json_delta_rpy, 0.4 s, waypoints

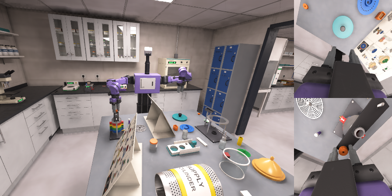R 626 -361 189, 0 0 -100, 77 -63 0, 36. L 449 300 312, -1 0 -100, 50 -87 0, 44. Base. Camera 1646 -267 646, -93 16 -32, 16 99 4

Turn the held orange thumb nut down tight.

{"right": {"position": {"x": 0.1, "y": -0.2, "z": -0.5}, "rotation": {"roll": 0.0, "pitch": 0.0, "yaw": 59.0}}, "left": {"position": {"x": -0.1, "y": -0.2, "z": -0.3}}}
